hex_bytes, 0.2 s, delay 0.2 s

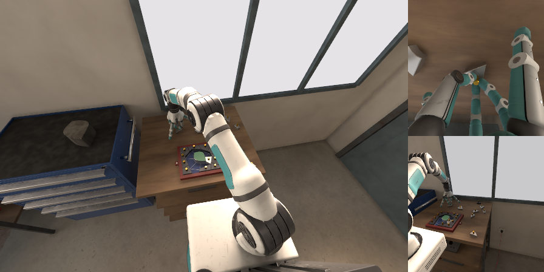R -173 765 676, 0 100 0, -77 0 63, 7, tips 0 -12 146, 100 -32 140, 7 9 147, -7 9 147, -101 -33 139. Base. Camera 804, 0 79 62, 100 0 0

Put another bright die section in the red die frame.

80D7E571880880381CFFF80080080080080080080080080080C7FA7FC80C7FF80A800800800
